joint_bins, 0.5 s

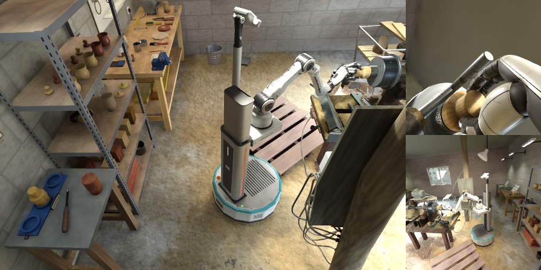R joints 7 49 99 49 -113 5, 850 -161 307, 81 -58 0, 20 27 94, 47, tips 22 31 176, 33 100 178, 8 99 178, -14 57 88, -30 56 79. Torso joints 574. Base. Camera -956 -906 1387, 35 60 -72, 83 -55 -5

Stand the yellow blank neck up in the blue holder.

126 125 132 132 126 127 60 128 128 128 128 128 128 128 128 128 127 129 124 127 129 124 128 128 128 128
